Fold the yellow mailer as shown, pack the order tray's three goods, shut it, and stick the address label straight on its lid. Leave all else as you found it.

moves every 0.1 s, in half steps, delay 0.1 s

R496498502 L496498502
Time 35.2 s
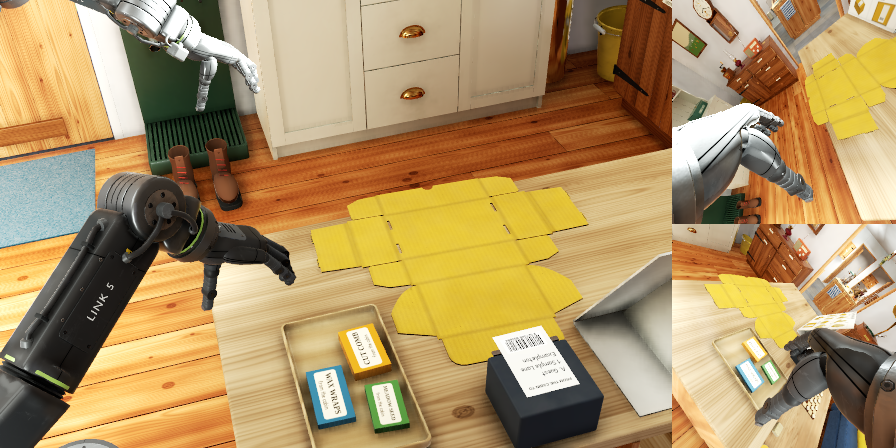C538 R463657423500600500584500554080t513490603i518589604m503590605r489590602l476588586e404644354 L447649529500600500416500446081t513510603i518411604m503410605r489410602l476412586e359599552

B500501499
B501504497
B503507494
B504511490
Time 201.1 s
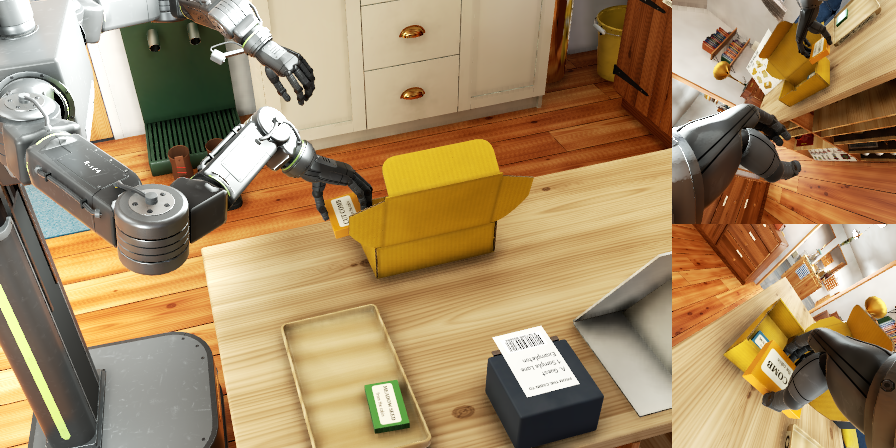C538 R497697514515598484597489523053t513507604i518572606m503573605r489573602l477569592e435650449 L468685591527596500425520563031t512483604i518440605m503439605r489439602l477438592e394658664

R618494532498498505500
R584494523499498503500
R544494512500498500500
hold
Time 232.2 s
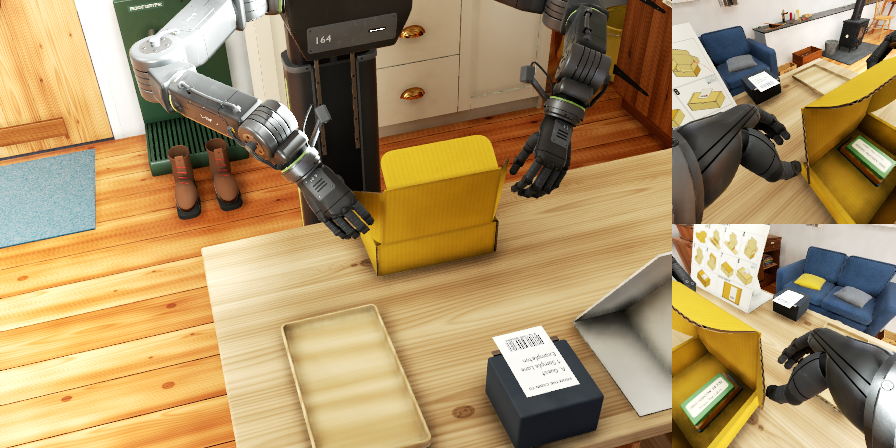C538 R499685493542584535547513413032t513516605i518562605m504562605r489562602l477564592e416644551 L563684509447584513503487599032t513483604i518439605m504438605r490438602l477436592e603648601

R531496528 L465498504e492496492
R533496527 L464496502e491492489
R537496521 L465498500
R538498518497500499500 L469498498497500499500
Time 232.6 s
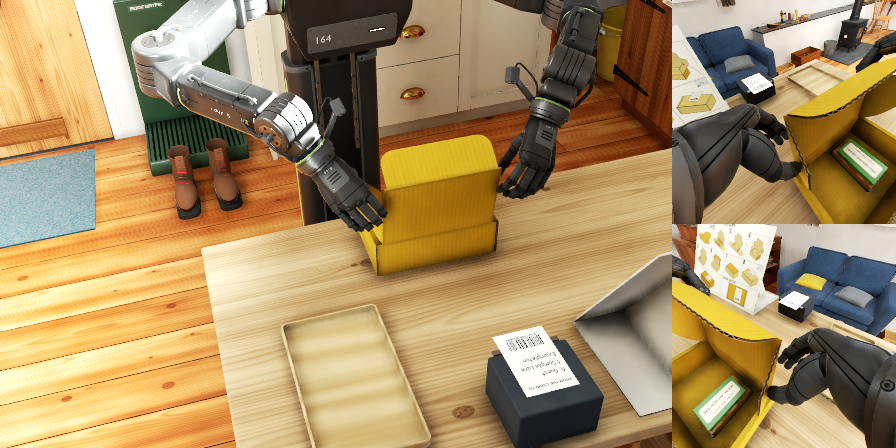C538 R505684497541584535547513413032t511516605i518562605m504562605r489562602l477564592e418642550 L556684509447584513503487599034t511484604i518438605m504438605r490438602l477436592e602647599

R525498524486500497500 L474498511486500497500t502500501
R509500535472500495500t503501500 L479500528471500493500i500500501
R497504545461500490500 L485504541461500490500t503499501
R494506548459500489500t504502500 L487506545457500490500t503498500
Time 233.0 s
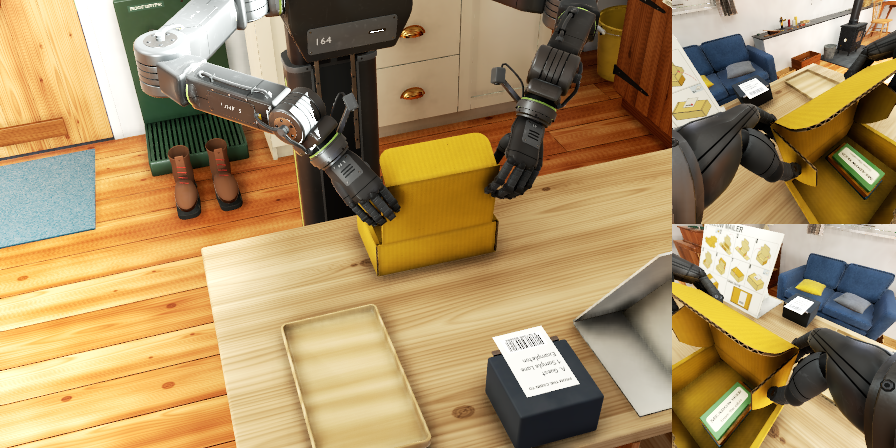C538 R509684500543587526547504412033t511516605i518562605m504562605r489562602l477564592e414641552 L553684511450586504503497600034t511485605i518438606m504438605r490438602l477436592e606648604

R494512546458500488500 L488512542457502492500
R492516543458498488500 L487516540457502492500i500500499
R494520542459498489500 L487520540457502492500
R494526542459498489500t503500500 L488526542459500491500
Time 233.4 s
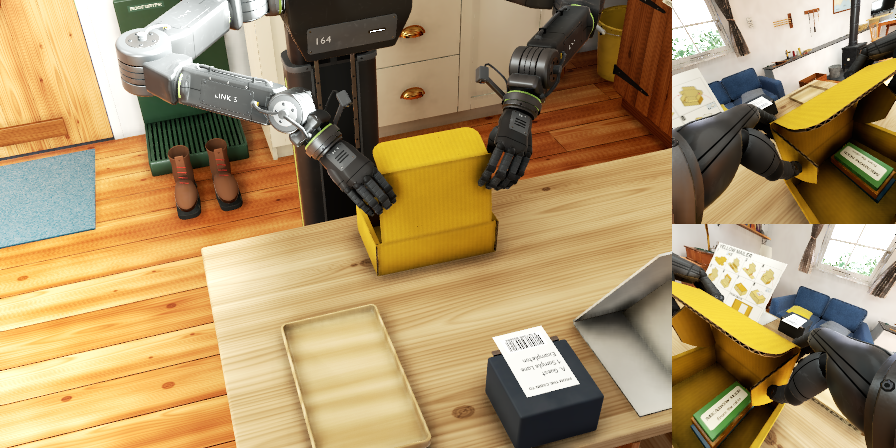C538 R508686507548587504546478414032t513517604i518562605m504562605r489562602l477564592e406645556 L551686517455588482504522598033t513484605i518438605m504438605r490438602l477436592e611651613

R494536542466500491500 L489536540466500493500t502499499
R492548538475500493500 L490548537476500495500
R494558531 L492558532486500497500
R495562524493500499500 L493560525t501499500
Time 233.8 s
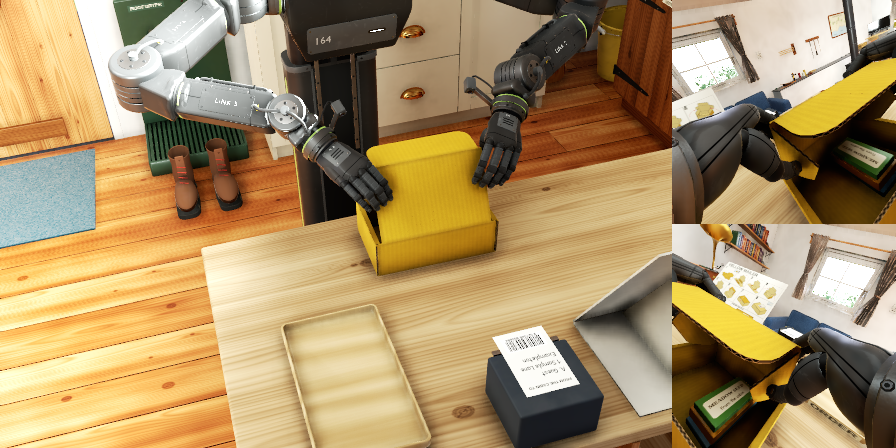C538 R507692513552584488545461420033t513517604i518563605m504562605r489562602l477564592e402656560 L549692523459585466505539592033t513483604i518437605m504438605r490438602l477436592e613660620

R497548514m499500500 L497546514t500495500i500502500m500502500r500504500l500504500
Ri500498500 Lt501487498i500506499m500504499r500505500l500505500
Rt501503500r500498500l500499500 Lt502481496i500509499m500507499
Rt500510499i500497500m500497500r500499500l500495500 Lt503490498i500504500m500505499r500501500
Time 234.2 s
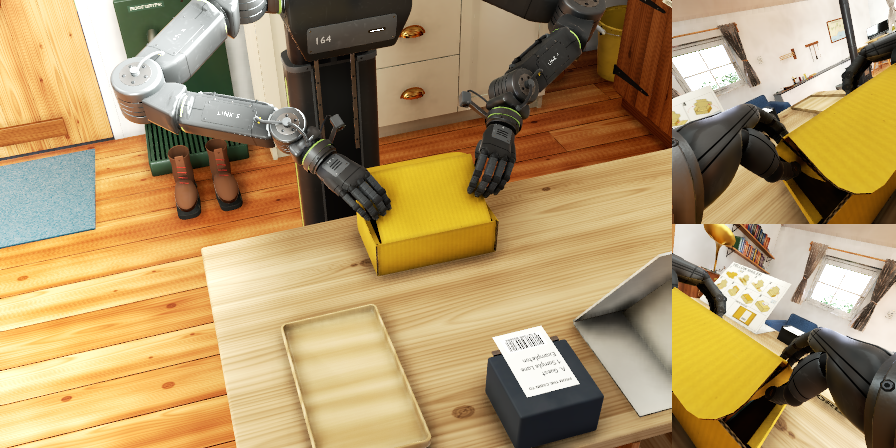C538 R506698515553584486545458421036t513515605i518562605m503564605r489562602l477564592e401661562 L549699525459584464505541591029t512480604i518439605m504437605r490440602l476440592e613664622

Lt503499500i499500500m500502499
Rm500497499
Rt503506498
Rt502504499m500498499 L500504500502500499500t502501500i500499500m499501500
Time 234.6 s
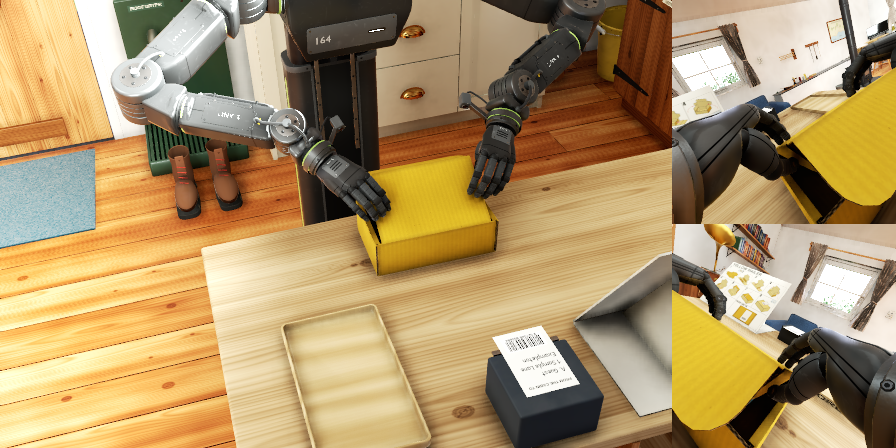C538 R506699515553584486545458421031t511518605i518561605m503564605r489562602l477559592e401661562 L549699525459584464505541591027t512478604i517440605m504438605r490440602l476441592e613665622

R497502499505496513500t501501500i500499500m500499500e507466486 L501502502509506492500t501500500i501500500m500501500
R494500501508488525500t500499501i500501500m500501501r500501500l500501500 L504500505518512481500t500499500m500499500r500499500
R490498502509482535500t500499500i500502500m500502500r500502500l500502500 L507498506523518473500t501500500i500499500l500498500e504416464
R487498505509476537500t501499500i500502500m500502500r500503500l500503500 L508498509524522470500t501501500i499498500m500498500r500498500l500497500e498416460
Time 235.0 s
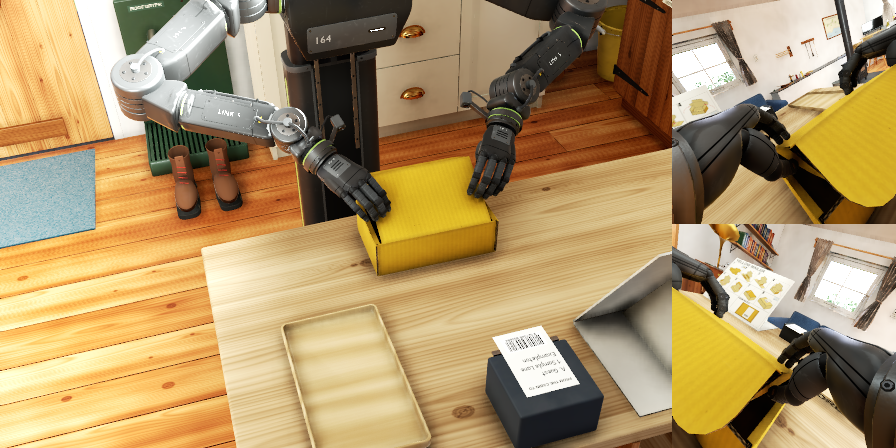C538 R506699515547588490552464422035t510516605i518562605m503565605r489562602l477560592e403653559 L549699526462588471512536593030t510479604i518438605m504436605r490439602l476441592e613657619

R488498507508474538500t501498500i500502500m500502500r500503500l500503500 L507496512523526468500t502502500i499498500m500499500r500497500l500497500e497424467
R487498510505472537500t502494500i500504500m500504500r500505500l500506500 L506496515522528469500t502506500i500496500m500496500r500494500l500494500
R488502514504472535500t503490500i499508500m500508500r500508500l500510500 L503502518519528472500t502513500i500491500m500491500r500490500l500487500
R487506514504474531500t502492500m500508500 L503504518516526476500t501511501i500491500
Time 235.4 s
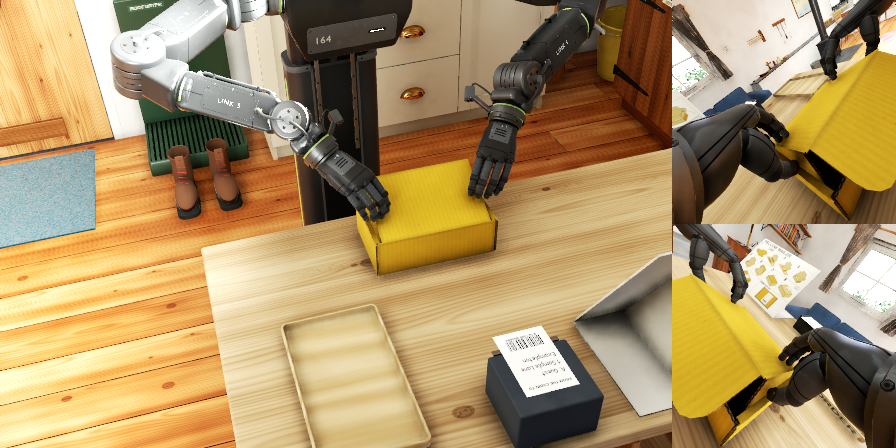C538 R503699517528596499569480431045t511512605i518569606m503571605r489567602l477565592e406641556 L551699528476596487531520593039t512484604i518433605m504431605r490434602l476435592e613646614

R486488502511482521500t501496500i499504500 L513488505520520485500i500493500m499496500
R481464482517490514500l500503500 L526462489524512494500i500496500m499500500l501499500
R468444470520500507500i499498500m500499500 L540444472521510498500i500499500m500502500
R452436468519506503500m500496500e480468515 L549442462512512497500i500503500m500502500
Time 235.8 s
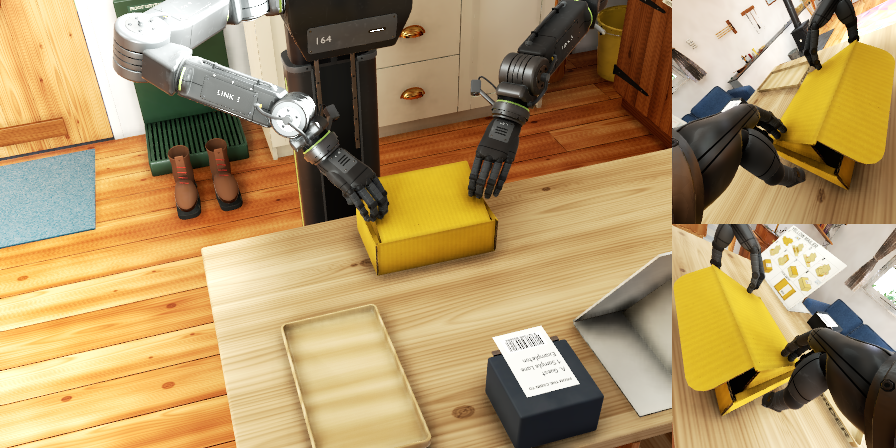C538 R500697516515599508577493437058t513506605i518576605m503577605r489572602l477574592e408634555 L554697528483599501542506591056t512493605i517424605m503426605r489428602l477425592e611642611

R439438485511518495500i500496500m500495500 L543454453498518490500i500504500
R438440507502528488500 L532468447486524482500
R457442531497534484500 L522478445478528479500
R484442550494536481500 L518484446477530477500
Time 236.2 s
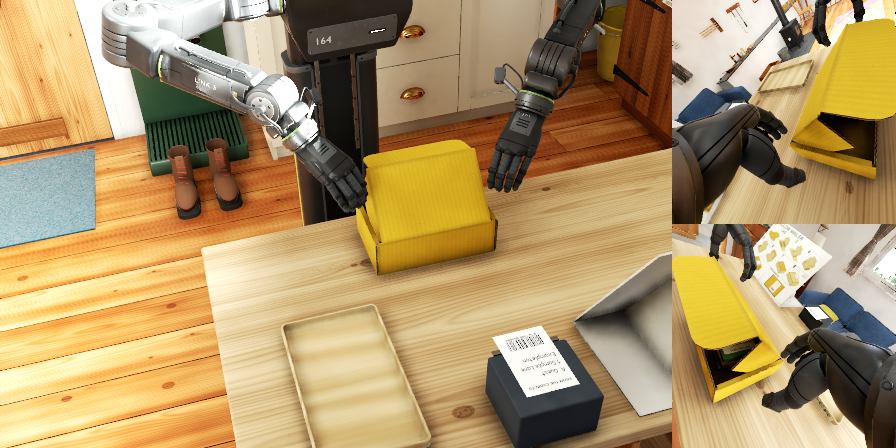C538 R492688513518598512572495430054t513506605i517573605m503573605r489572602l477574592e402630559 L561690521488599503550504586053t512493605i517427605m503427605r489428602l477426592e609641608

R508442560494536481500 L514488461482522484500
R518444562494536481500 L508494479
R516458548496526486500 L504498494494504496500
hold
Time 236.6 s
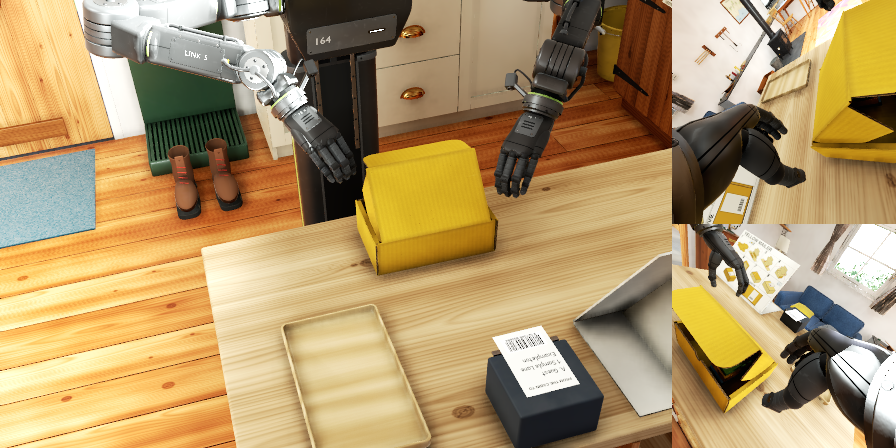C538 R491677523531595502552485416054t513506605i517572605m503572605r489572602l477574592e394629566 L564688513498600493562507578053t512493605i517428605m503427605r489428602l477426592e606642603

hold
R502498504
hold
hold
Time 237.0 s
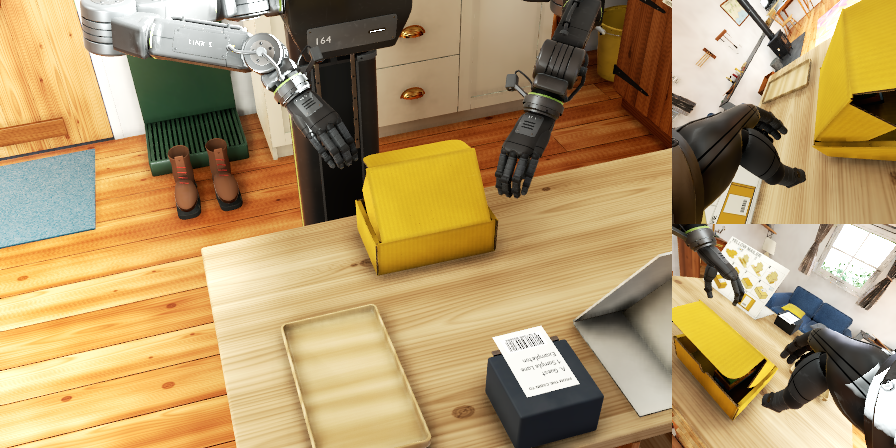C538 R492675525533594501548483414054t513506605i517572605m503572605r489572602l477574592e394629566 L564688513498600492563507578053t512493605i517428605m503427605r489428602l477426592e606642603

R538488512496502491500r500498500l500498500 L479504487496516500500t500506500i500495500m500495500r500494500l500495498
R576478520492504482500t500506500i500497500m500498500 L460510472491532499500t500509500i500492500m500492500r500491500l500493497e464518461
R605482527492506477500t500502500i500498500l500500499 L445516458488544498500e448524444
R617494529494506476500t500505500i500497500l500500499 L442520455488546497500
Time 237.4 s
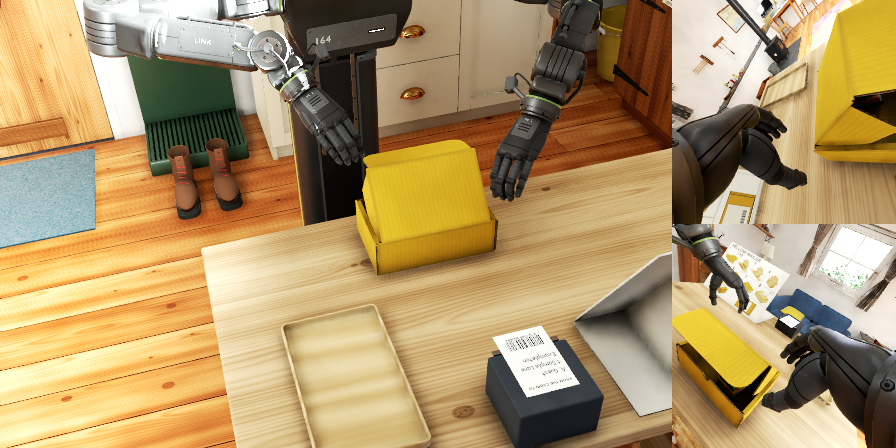C538 R497674526537593499547480414052t513507605i517572605m503572605r489571602l477572592e396629563 L561689511498600491568508572063t512498605i517423605m503423605r489422602l477422590e603643601

R617510530495506478500t500499500i500499500m500499500e590528442 L440522456486548497500
R612516528496506480500t500499500 L439520459486548497500
R585530520497504484500 L436532467484546498500
R557540511 L433550476484544498500
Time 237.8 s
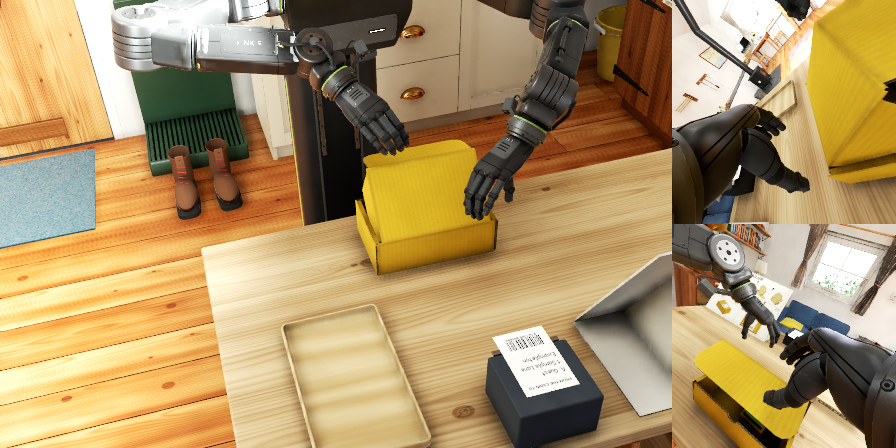C538 R519675530549587494540472413048t513509605i517569605m503570606r489571602l477572591e414634552 L550693502495599484588512547070t512502605i517420605m503420605r489419602l477419589e590649589

R528534503499502494500 L438568492486538497500
R510520502 L448576505488528498500
R501520506495500498500 L465564519491516499500
R498528512492500497500 L481544526
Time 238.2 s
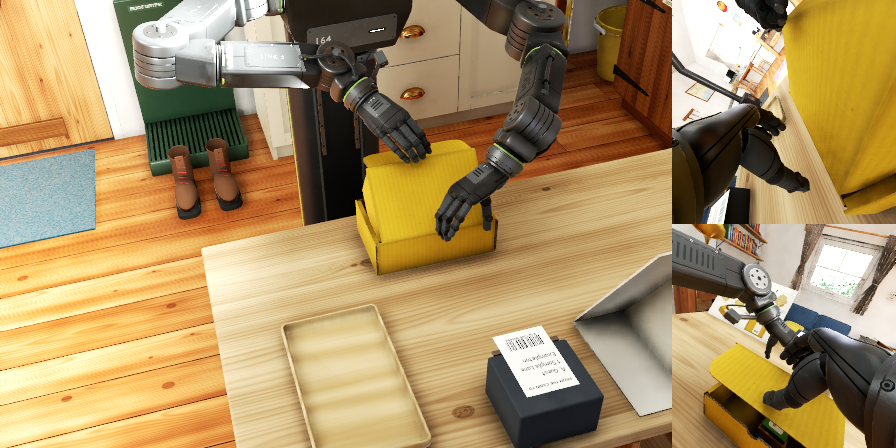C538 R524680531552585493538470413048t513509605i517569605m503570606r489571602l477572591e418638551 L541703500492597478595514528070t512502605i517420605m503420605r489419602l477419589e583656586

R497540514485500496500 L491524524
R498544512478500494500
R500546504473500494500e503556503
R501544497471500493500e503550503
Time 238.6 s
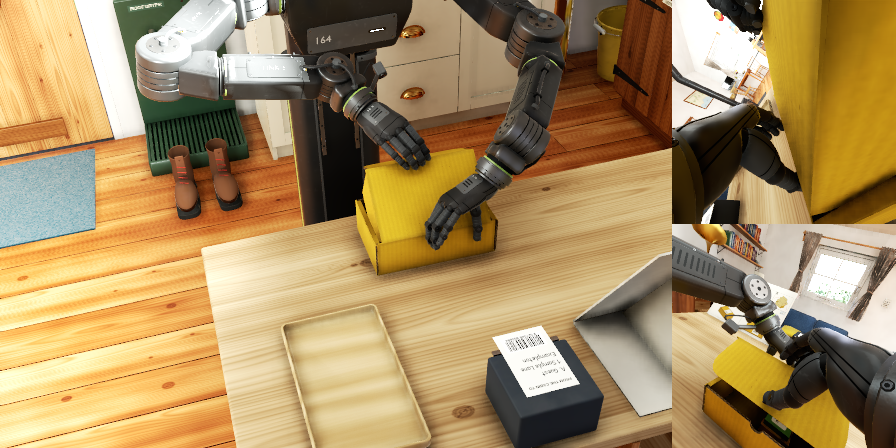C538 R524685532554583487538463415048t513509605i517569605m503570606r489571602l477572591e417645551 L538708503491597476596515525070t512502605i517420605m503420605r489419602l477419589e584660587

R502542490475500493500e506546504
R503540486481500495500 Lt502500500
R503528488t499502500
hold
